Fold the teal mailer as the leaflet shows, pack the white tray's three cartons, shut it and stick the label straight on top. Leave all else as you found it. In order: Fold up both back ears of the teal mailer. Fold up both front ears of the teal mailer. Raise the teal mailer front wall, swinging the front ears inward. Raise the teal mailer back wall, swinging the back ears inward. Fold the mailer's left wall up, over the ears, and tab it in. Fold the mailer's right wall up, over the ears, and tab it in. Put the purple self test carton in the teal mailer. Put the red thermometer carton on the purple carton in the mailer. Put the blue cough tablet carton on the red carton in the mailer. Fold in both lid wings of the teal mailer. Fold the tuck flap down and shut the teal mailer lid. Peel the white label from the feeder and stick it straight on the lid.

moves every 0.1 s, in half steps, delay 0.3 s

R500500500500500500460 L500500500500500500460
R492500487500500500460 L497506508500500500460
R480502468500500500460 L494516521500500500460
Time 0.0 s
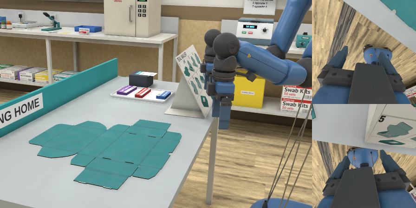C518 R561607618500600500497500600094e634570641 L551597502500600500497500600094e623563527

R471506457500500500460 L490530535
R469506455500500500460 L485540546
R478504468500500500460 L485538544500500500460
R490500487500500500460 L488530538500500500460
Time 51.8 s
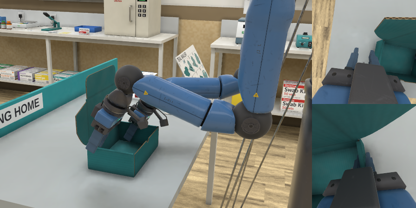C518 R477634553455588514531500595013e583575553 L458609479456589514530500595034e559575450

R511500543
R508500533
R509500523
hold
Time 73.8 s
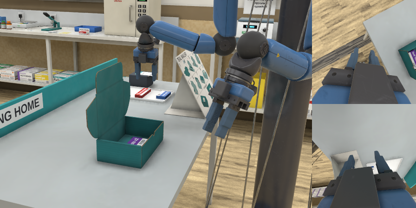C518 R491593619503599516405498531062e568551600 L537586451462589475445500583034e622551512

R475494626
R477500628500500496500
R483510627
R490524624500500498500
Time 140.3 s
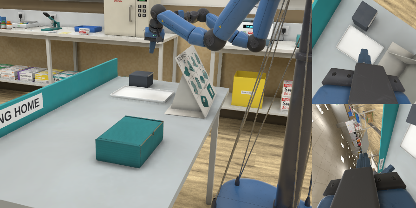C518 R507545737402520500520598494000e631564705 L496578702487587547599510510000e565551628

B490538497
B489541497
B488544496
B487546495
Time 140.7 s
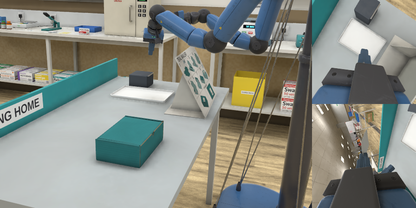C518 R506545724402520501520598493000e630564690 L495579689487587547599510509000e563551614

B487548495
B487550495
B486551495
B486552495
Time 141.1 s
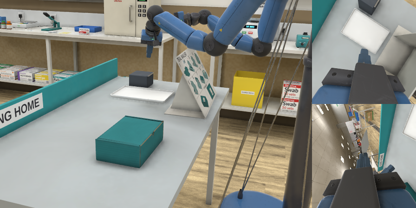C518 R504545705402520503520598493000e628564671 L493578670488587547599510507000e560551595

B485554495
B485556495
B485557494
B485557494
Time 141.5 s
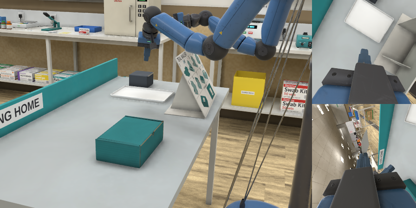C518 R502545684402520504520598493000e625564647 L490578649489587547599510506000e556551573

B484557495
B484557495
B485557494
B485556494
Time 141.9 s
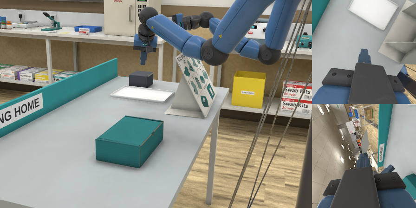C518 R500545660402520506520598493000e622564622 L487578626490587548599510504000e551551549

B485556495
B485555495
B485554495
B485552495
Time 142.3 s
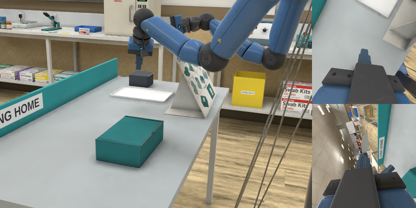C518 R497545636402520508520598492000e618564596 L483578602490587548600510502000e546551524

B486551495
B487549495
B487548495
B488545496
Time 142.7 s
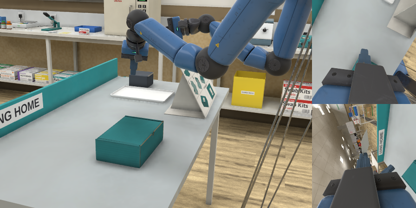C518 R493545613402520509520598492000e614564571 L479578579491587548600510501000e541551501

B489543496
B489540496
B489538496
B490535497
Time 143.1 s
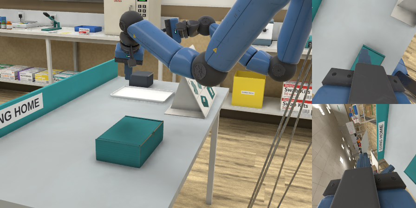C518 R490545594403520511519598492000e611564550 L476578560492587548600510499000e537551480

B492532497
B492528497
B493525497
B494522498
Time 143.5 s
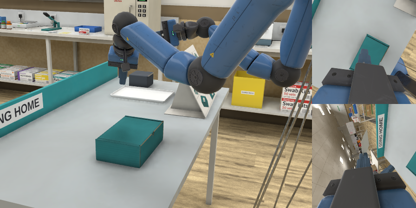C518 R488545578403520512519598491000e607564532 L473578544492587548600510498000e533551464

B495519498
B496515499
B497512499
B498508499
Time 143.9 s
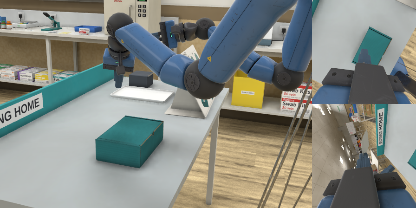C518 R486545567403520512519598491000e605564521 L470578534493587548600510497000e530551453

B499504499
hold
hold
hold
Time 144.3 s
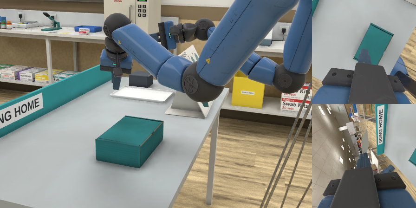C518 R484545562403520513519598491000e604564515 L469578528493587548599510497000e528551447

hold
hold
R504528483500498500500 L498514498504496500500
R508562469500496500500 L496530500508490497500
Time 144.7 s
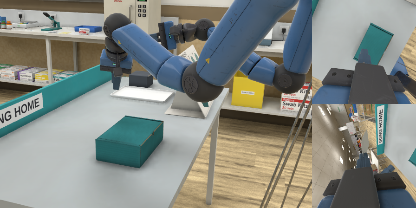C518 R485545562403520513519598491000e604564515 L469578529493587548599510497000e528551447

R511588458500494500500 L494542501512486497500
R513602452500492500500 L494552501514484496500
R514610450500492500500 L492562499516482496500
R514610448500494500500 L490566499518480496500
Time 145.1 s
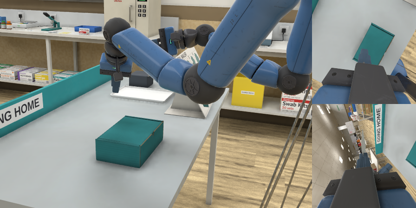C518 R485552559403520511519598491000e607565512 L469582529492586550600509501000e529552446

R514610446500494500500 L490564499518480496500
R514608448500492500500 L490558499514482496500
R511588460500494500500 L492544499512486497500
R509566471500496500500 L494530501508490499500
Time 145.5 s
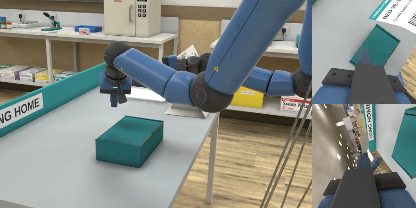C518 R488576548402520506520598492000e616565507 L467595529487580559599504515000e533556441

R504538481 L498518500504494500500
R503516492500498500500 L500508500
hold
R500500500
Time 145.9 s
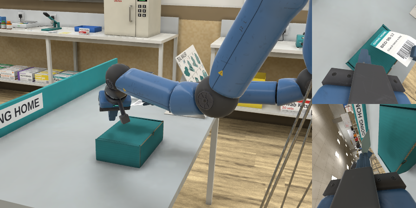C518 R491596539402520502520598493000e619565506 L465605529482575564596500526000e535557438

hold
hold
hold
hold
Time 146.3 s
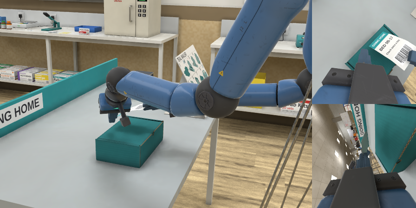C518 R491598538402520501520598493000e619565506 L465607529482574564596500527000e535557438

hold
hold
R500500502
hold
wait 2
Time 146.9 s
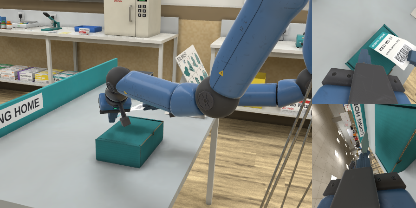C518 R491598538402520501520598493000e619565506 L465606529482574564596500527000e535557438

R500518502 L508504515
R500538504 L514508531
R500544504 L514510537
R502542504 L514512537
R504536502 L514512535
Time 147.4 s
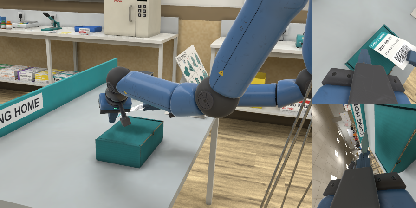C518 R491599538402520501520598493000e619565506 L466607530482574564596500527000e535557439

R508528497 L514510533
R508524497 L514510533
R508520497 L516514534
R504512498 L514516533
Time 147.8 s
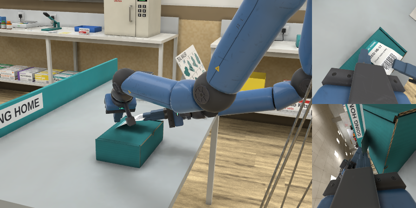C518 R491609539402520501520598493000e616565507 L469610538482575564596500527000e534555443

L511518525
L506520513
L502518504
L502510500
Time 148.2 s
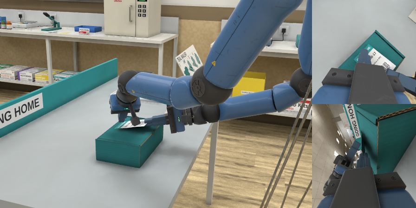C518 R493613538402520501520598493000e615565507 L472613546482575564596500527000e533553448

hold
hold
R502500500500500500512 L500502500500500500500
hold
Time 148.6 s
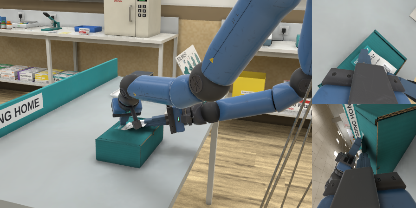C518 R493613538402520502520598493000e615565508 L473616548482574564596500527000e532552450

hold
R500498500
hold
hold
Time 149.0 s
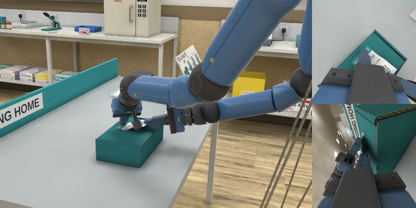C518 R493613538402520502520598493005e615565508 L473616548482574564596500527000e532552450

hold
hold
R508500501502496500500
R521498504504490500500
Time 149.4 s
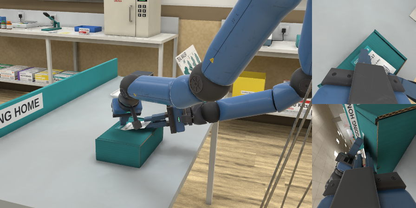C518 R493613538402520502520598493012e615565507 L473616548482574564596500527000e532552450

R535496504506486499500
R543496503506484499500
R546506497506486497488
R548522484505490491500
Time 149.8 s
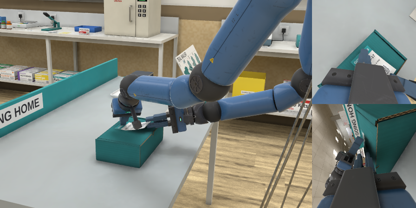C518 R495613538402520498520598495012e616565507 L473616548482574564596500527000e532552450

R536536478505490487500
R514548480504492483500
R493544489502494484500 L508504497
R479528496501496490500 L521504491
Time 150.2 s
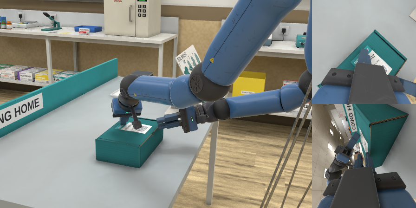C518 R505615537403524489524597502012e621565504 L473616548482574564596500527000e532552450

R482514498 L531504488
R492504499 L537504488
L539504487
L537504486
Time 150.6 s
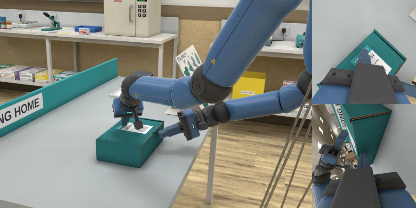C518 R505623534407534485533594505000e619565505 L474616547481574565596500528000e534553449

L535504488
L535504488
L537504488
L537504488
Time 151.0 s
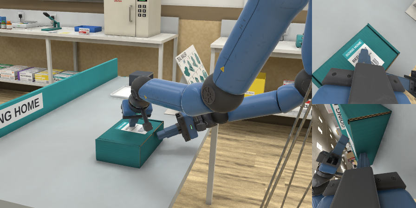C518 R504624534407534485534594505000e618565506 L482616544481574565596501528000e540557444

L535502488
L533502488
L527502491
hold
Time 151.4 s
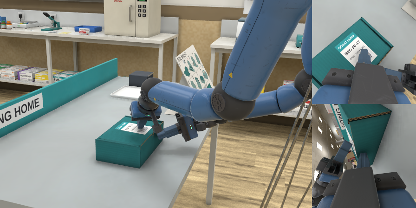C518 R504624534407534485534594505000e618565506 L489617542481574565596501528000e545560439

hold
hold
R518492502500500500530 L500482496
R537482506500500498540 L497462490500500500540
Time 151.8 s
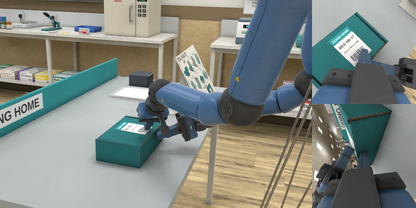C518 R504624534407534485534594505000e618565506 L494617540481574564596500528000e548561436

R547466519501502494540 L488456467500500500540
R546450531503504490540 L479462440500500500540
R543442537503504488540 L473466425502500500540
R539442540503504488531 L473470423502500500540
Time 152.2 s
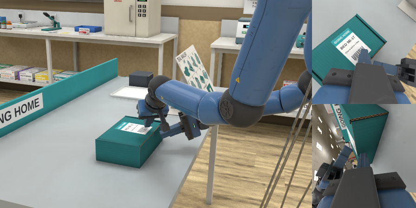C518 R508622535407535485534594505000e621565504 L494613539482574564596500527000e549562435

R530452537501504488500 L476476434
R521466526501502490500 L480482452
R512480515 L489490473
R505492507 L495496489
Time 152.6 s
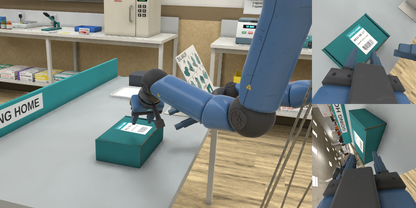C518 R518610543410543489543590506058e627564497 L489605524482574565596500527049e552564425

hold
R500498500
hold
hold
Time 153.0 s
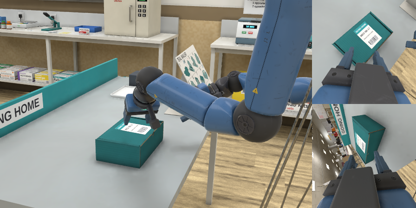C518 R521605547412547490547588506060e627564496 L486603516482574565596500527060e554564422

hold
hold
hold
hold
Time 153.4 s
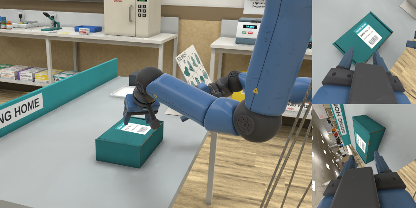C518 R521605547412547490547588506060e627564496 L486603516482574565596500527060e554564422

hold
hold
hold
hold
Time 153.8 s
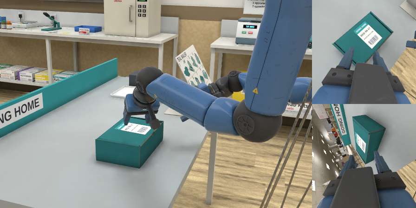C518 R521605547412547490547588506060e627564496 L486603516482574565596500527060e554564422

done
